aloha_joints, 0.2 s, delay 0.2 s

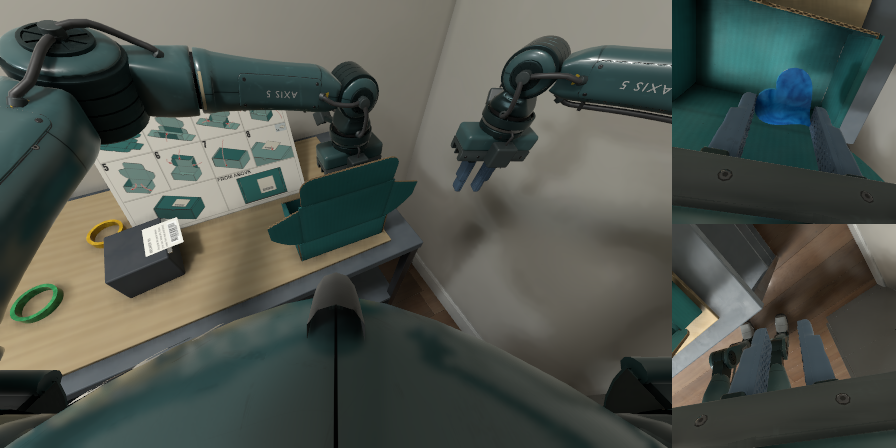R joints 107 52 -110 100 -81 81 46, 474 -261 167, 1 1 -100, 1 -100 -1, 26. L joints 98 6 -105 76 -79 78 92, 485 -24 132, 0 0 -100, 40 -92 0, 50. Torso joints 459. Base. Head 0 52. Camera 105 -1 510, 62 0 -79, 0 -100 0
[1.703, 0.103, -1.839, 1.333, -1.379, 1.359, 1.602, 0.45, 1.860, 0.906, -1.920, 1.748, -1.420, 1.408, 0.795, 0.23, 0.459, 0.000, 0.000, 0.000, 0.000, 0.906]

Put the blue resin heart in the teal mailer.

[1.692, 0.083, -1.839, 1.311, -1.385, 1.350, 1.602, 0.36, 1.859, 0.907, -1.920, 1.748, -1.419, 1.407, 0.794, 0.23, 0.459, 0.000, 0.000, 0.000, 0.000, 0.906]
